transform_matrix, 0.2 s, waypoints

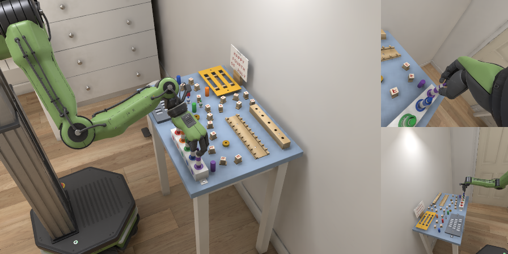R 437 -480 125, 1 -7 -100, 26 -96 7, 11, tips 15 32 124, 24 58 125, 6 58 125, -10 44 56. Base. Camera 112 -1147 927, 30 66 -69, 89 -45 -4
matrix: 0.964 0.264 0.007 0.437 0.264 -0.962 -0.070 -0.480 -0.012 0.069 -0.998 0.125; gripper: 0.011; thumb: 0.015 0.032 0.124; index: 0.024 0.058 0.125; middle: 0.006 0.058 0.125; ring: -0.010 0.044 0.056
base: 0.000 0.000 0.000

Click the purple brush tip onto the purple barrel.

matrix: 0.947 0.322 0.019 0.450 0.323 -0.944 -0.072 -0.466 -0.005 0.075 -0.997 0.148; gripper: 0.030; thumb: 0.015 0.024 0.124; index: 0.024 0.068 0.125; middle: 0.006 0.069 0.125; ring: -0.010 0.041 0.062
